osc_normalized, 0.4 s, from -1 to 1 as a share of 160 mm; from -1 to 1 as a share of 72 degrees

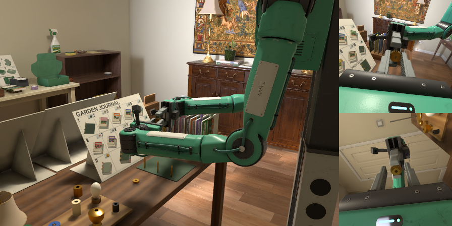R 480 57 243, 10 100 0, 0 0 -100, 40. L 479 75 243, -10 -100 2, -100 10 -1, 24. Base. Camera 131 1123 612, 26 -92 -29, -96 -28 3

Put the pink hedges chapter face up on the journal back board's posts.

[-0.024, -0.230, 0.037, -0.008, -0.022, 0.000, 0.27, 0.000, 0.000, 0.000, 0.000, 0.000, 0.000, 0.99, 0.000, 0.000, 0.000]
